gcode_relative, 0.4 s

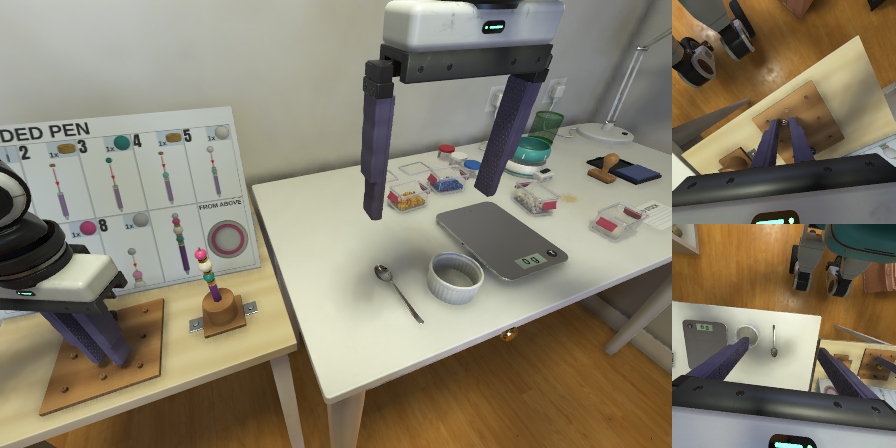R 384 -215 1022, 0 0 -100, 0 100 0, 128. L 467 195 800, 0 0 -100, 37 93 0, 20. Base. Camera 152 -28 1198, 75 -25 -61, -32 -95 0

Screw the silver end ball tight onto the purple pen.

T2 G91 G1 X1.0 Y-0.3 Z-10.9 A0.0 B0.0 C0.5 S20.5
